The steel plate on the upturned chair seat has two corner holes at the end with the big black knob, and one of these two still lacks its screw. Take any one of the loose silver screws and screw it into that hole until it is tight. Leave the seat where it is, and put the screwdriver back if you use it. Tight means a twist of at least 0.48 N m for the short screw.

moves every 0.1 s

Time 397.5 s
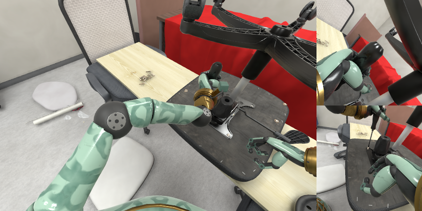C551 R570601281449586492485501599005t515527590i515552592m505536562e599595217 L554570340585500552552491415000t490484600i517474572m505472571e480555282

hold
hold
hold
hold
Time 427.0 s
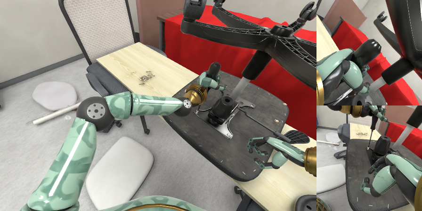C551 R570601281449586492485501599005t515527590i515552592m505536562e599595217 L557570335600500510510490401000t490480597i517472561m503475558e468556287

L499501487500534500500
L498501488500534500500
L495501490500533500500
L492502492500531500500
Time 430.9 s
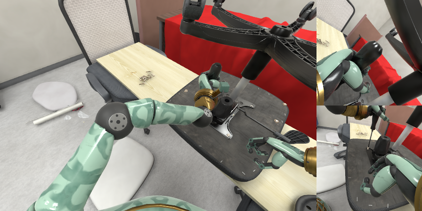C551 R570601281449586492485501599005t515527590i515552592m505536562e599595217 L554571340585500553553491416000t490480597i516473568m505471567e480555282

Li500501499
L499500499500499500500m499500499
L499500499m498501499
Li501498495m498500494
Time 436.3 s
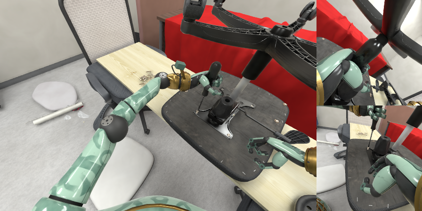C551 R570601281449586492485501599005t515527590i515552592m505536562e599595217 L554571326580500440441490420000t491478597i517471564m503466566e472576290

Li502499496m498498498
Li501502504m499499501
Li500502505m500500502
Li499502505m501501503
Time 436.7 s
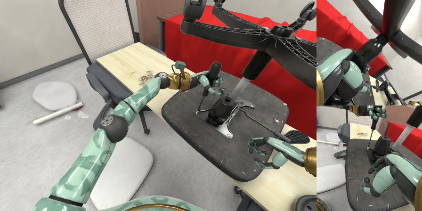C551 R570601281449586492485501599005t515527590i515552592m505536562e599595217 L554571326580500440441490420000t491478597i518472567m502465568e472576290

Li498501506m502501502
Li497500506m503502501
Li499500503m503501499
Li500499499m501501498
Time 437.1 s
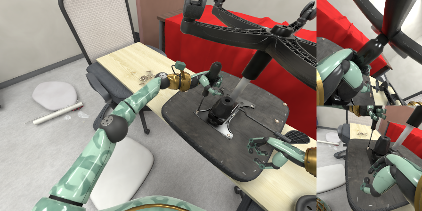C551 R570601281449586492485501599005t515527590i515552592m505536562e599595217 L554571326580500441441490420000t491478597i515473573m505467569e471576289

Li501500497m499499498
Lm497499498
Lm497498498
Lm497498498
Lm498497499
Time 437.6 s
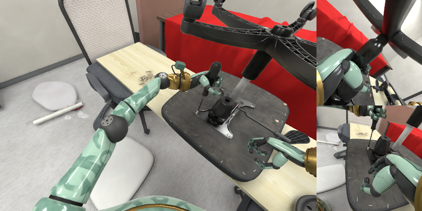C551 R570601281449586492485501599005t515527590i515552592m505536562e599595217 L554571326580500441441490420000t491478597i516473571m502466567e471576289

Lm499498499
Li501499499m501500500
Li501499498m503502500
Lm503503500
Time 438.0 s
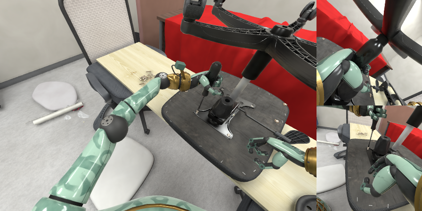C551 R570601281449586492485501599005t515527590i515552592m505536562e599595217 L554571326581500441441490420000t491478597i517472570m503465568e471576289

L498500497m503503499
Li500500501m503502499
Lm501501498
L498500497i499501501m499499498
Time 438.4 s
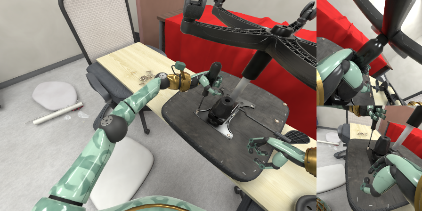C551 R570601281449586492485501599005t515527590i515552592m505536562e599595217 L554571326581500441441490420000t491478597i517472569m506468567e471576289

Lm497497499
L499500499500495500500m497496500
L501499502500487500500m498495501
L502499505500478500500m498496501
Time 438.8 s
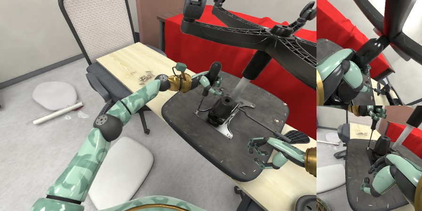C551 R570601281449586492485501599005t515527590i515552592m505536562e599595217 L554571327586500448449490415000t491478597i516473570m503465568e466577291

L504498506500470500500i501500500
L504498506500465499500m500501500
L501498509501461499500m502504499e520443486
L498498514501458500500m502506498
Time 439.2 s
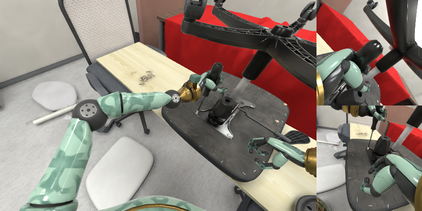C551 R570601281449586492485501599005t515527590i515552592m505536562e599595217 L557571331599499488488490401000t491478597i517473570m502464569e464559289

L496500515501457501500m503506496
L495500512501461501500m504504496e544497481
L496500507500470500500i499500500m503501497e532513490
L497500503499479500500m501496499e522517495
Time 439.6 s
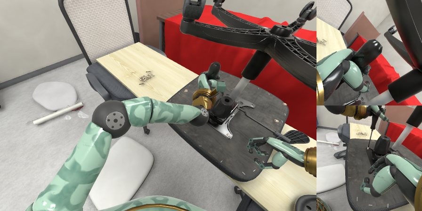C551 R570601281449586492485501599005t515527590i515552592m505536562e599595217 L554571340587499550549491414000t491478597i517473570m506471566e479554282

L498500501m498492501
Lm497491502
L499500498500499500500m498491501
Lm499493501
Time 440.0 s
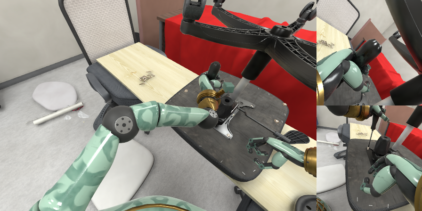C551 R570601281449586492485501599005t515527590i515552592m505536562e599595217 L554571341582500557557491418000t491478597i516473570m504464568e482557281

Li501500500m498498499
Li501501496m498507499
Li500501492m501503489
hold
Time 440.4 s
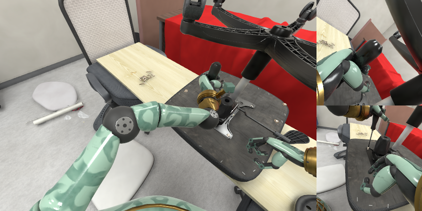C551 R570601281449586492485501599005t515527590i515552592m505536562e599595217 L554571341582500558557490419000t491478597i517473568m502464570e482557281

Lm501499491
Li500500498m500500493
Li500500497
Li500499496m500499494
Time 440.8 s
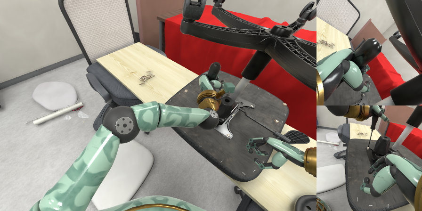C551 R570601281449586492485501599005t515527590i515552592m505536562e599595217 L554571340582500558557491419000t491478597i517473562m503466564e482557281

hold
Li500499497
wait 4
L499499500
hold
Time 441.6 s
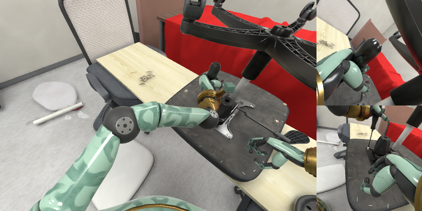C551 R570601281449586492485501599005t515527590i515552592m505536562e599595217 L554571341582500558557491419000t491478597i517473561m503466564e483557281

hold
L499500497500507500500
L500500495500515500500
L501500492500523500500
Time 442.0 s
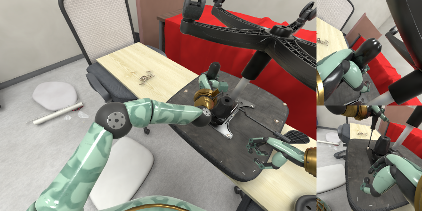C551 R570601281449586492485501599005t515527590i515552592m505536562e599595217 L555571339590500544544491411000t491478597i517473561m503466564e479556283

L502501490500530500500
L501501488500533499500
L500500487499533499500
L499501487499534500500
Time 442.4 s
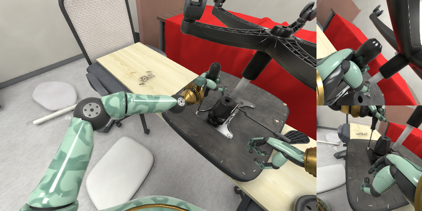C551 R570601281449586492485501599005t515527590i515552592m505536562e599595217 L557571333600500497497490401000t491478597i516473561m503466564e465559289

L498501488500534500500
L495501490501532501500
L493501492500531500500
L493501493499526499500
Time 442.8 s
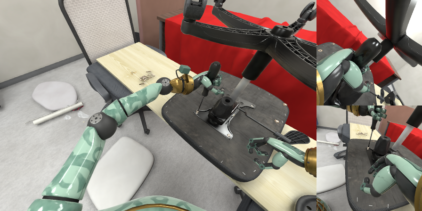C551 R571601281449586492485501599005t515527590i515552592m505536562e599595217 L555571328588501452452490413000t491478597i517473561m503466564e464576291

L494501493500519499500
L496501494500510499500
hold
hold
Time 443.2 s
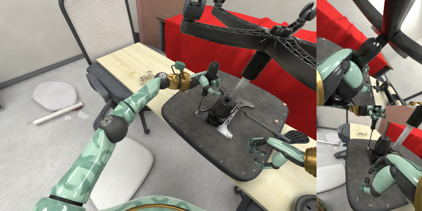C551 R570601281449586492485501599005t515527590i515552592m505536562e599595217 L554571326581501441441490420000t491478597i517473561m503466564e471576290

hold
Li500502505m500501502
Li500502506m500501504
Li500501506m500501504
Li500501506
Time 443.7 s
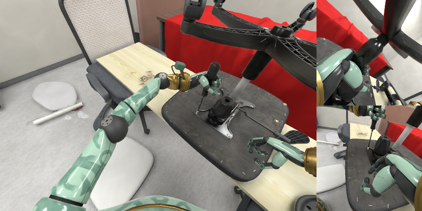C551 R570601281449586492485501599005t515527590i515552592m505536562e599595217 L554572326581501441441490420000t491478597i517474566m503467568e471576290

L499499497i500501503m500499499
Li500501501m500499496
Lm500498494
Li500500499m500499494
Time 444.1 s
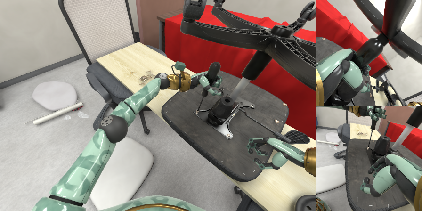C551 R570601281449586492485501599005t515527590i515552592m505536562e599595217 L554572326581500441441490420000t491478597i517475569m503466566e471577289

Lm500499493
hold
Lm500499495
Lm500499496
Lm500499497
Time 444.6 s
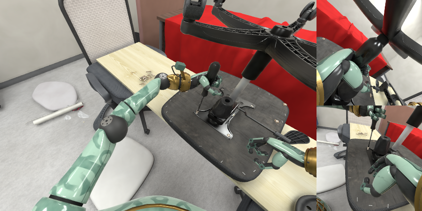C551 R570601281449586492485501599005t515527590i515552592m505536562e599595217 L554571326581500441441490420000t491478597i517475568m503466564e471577289

Lm500499498
Lm500499499
L498500496m500499500
hold
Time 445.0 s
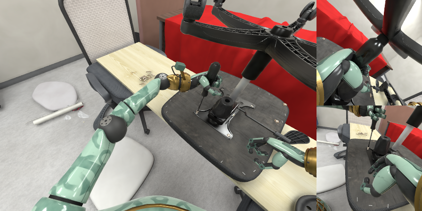C551 R570601281449586492485501599005t515527590i515552592m505536562e599595217 L554572326581500441441490420000t491478597i517475568m503466566e470577290

L498500497500501500500m500500499
Lm500501498
Li499500499
Li500500502m500501501
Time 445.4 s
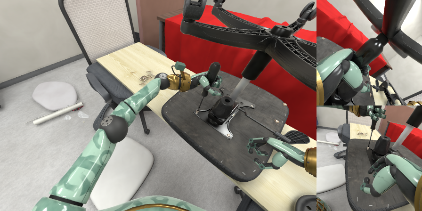C551 R570601281449586492485501599005t515527590i515552592m505536562e599595217 L554572326580500440441490420000t491478597i516475568m503467566e471577289

Lm500500503
Lm500499505
Lm500498505
Lm500498502
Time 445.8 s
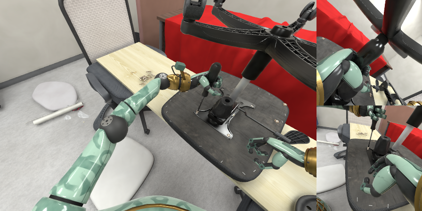C551 R570601281449586492485501599005t515527590i515552592m505536562e599595217 L554572326580500440441490420000t491478597i517475570m503466571e471577289

Lm500500499
Li500500501m501503498
hold
hold
Li500499500m500502500
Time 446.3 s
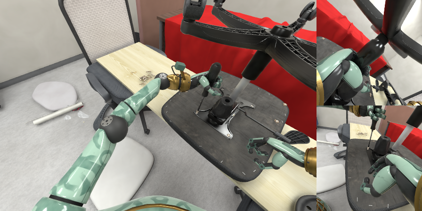C551 R570601281449586492485501599005t515527590i515552592m505536562e599595217 L554572326580500440441490420000t491478597i517475571m504469570e471577289

Lm500503501
Li500499501
Lm500502501
L498499498500498500500
L500499500500490500500m501501500
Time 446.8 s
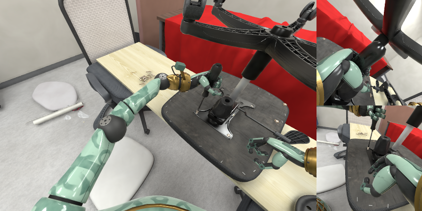C551 R570601281449586492485501599005t515527590i515552592m505536562e599595217 L554571326582500443444490418000t491478597i517474572m504471571e470577290

L502499503500481500500
L503498505501472500500
L504497506501467500500
L503497508500463499500e513442489
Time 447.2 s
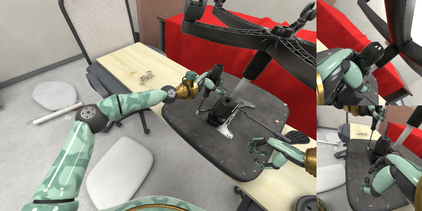C551 R570601281449586492485501599005t515527590i515552592m505536562e599595217 L557570330598500483483490402000t491478597i517474572m505472571e461567291

L500498513500460499500e533449480
L496501515500457500500e544466475
L495500514501458500500e545491480
L495500509500466501500e535510489
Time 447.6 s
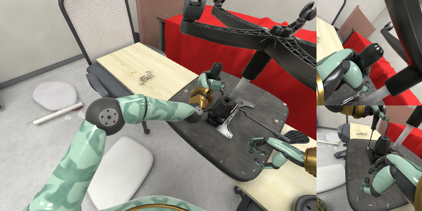C551 R570601281449586492485501599005t515527590i515552592m505536562e599595217 L555570339591499542542491410000t491478597i517474572m505472571e475553283

L496501505499475501500e526518494
L497502502499486500500e516515497
hold
hold
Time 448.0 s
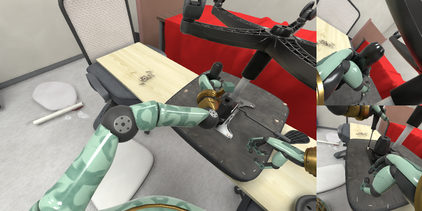C551 R570601281449586492485501599005t515527590i515552592m505536562e599595217 L554571340582500557557490419000t491478597i517474572m505472571e482557282

hold
hold
L499500500
L500500500
hold
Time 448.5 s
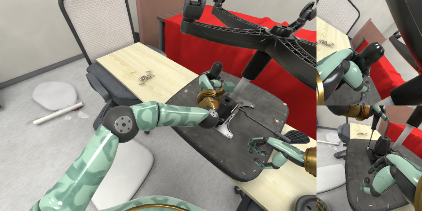C551 R570601281449586492485501599005t515527590i515552592m505536562e599595217 L554571341582500557557490418000t491478597i517474572m505472571e482557281

hold
hold
Li500499494m499501491
Lm499501490
Li500499494m500500491
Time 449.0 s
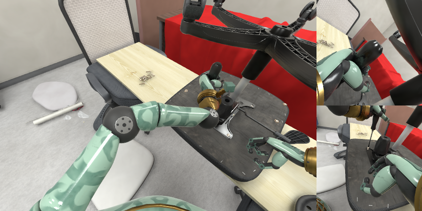C551 R570601281449586492485501599005t515527590i515552592m505536562e599595217 L555571341582500557557490418000t491478597i517473567m504473563e482557281

Li500498495m500498493
Li500498495m500498493
Li500498495m500498492
Li500498495m500498492
Li499498495m500498492
Li499498494
hold
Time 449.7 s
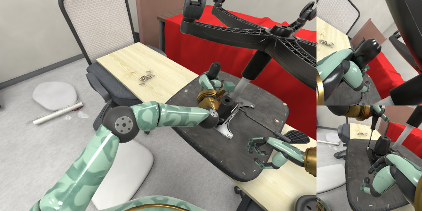C551 R570601281449586492485501599005t515527590i515552592m505536562e599595217 L555571341582500557557490418000t491478597i516471561m505472559e482557281

hold
L500500497500507500500
L501500495500515500500
L501500493500523499500
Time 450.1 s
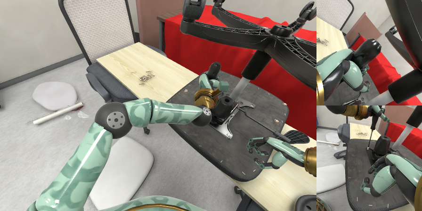C551 R570601281449586492485501599005t515527590i515552592m505536562e599595217 L556571339590500544544490411000t491478597i516471561m504472559e478556283

L501501490500529499500
L500501488500532500500
L500501487500533500500
L499501488500534500500
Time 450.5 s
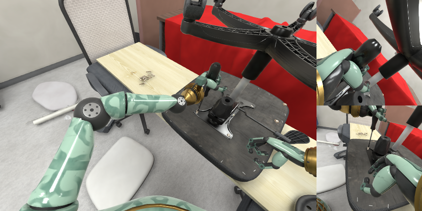C551 R570601281449586492485501599005t515527590i515552592m505536562e599595217 L557571333600500497497490401000t491478597i516471561m504472559e465559289

L498501489500534500500
L495501490500533500500
L493501491500531500500
L493501493500525499500
